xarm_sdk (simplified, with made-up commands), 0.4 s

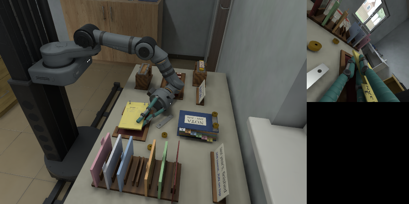R 511 -214 42, -43 -89 -13, -7 -11 99, 14. Base. Camera 664 -827 655, -12 77 -62, 99 17 2
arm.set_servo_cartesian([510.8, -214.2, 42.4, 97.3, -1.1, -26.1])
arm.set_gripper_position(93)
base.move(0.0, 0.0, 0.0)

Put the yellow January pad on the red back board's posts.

arm.set_servo_cartesian([510.3, -213.2, 28.7, 99.8, -1.5, -26.1])
arm.set_gripper_position(2)
base.move(0.0, 0.1, 0.0)
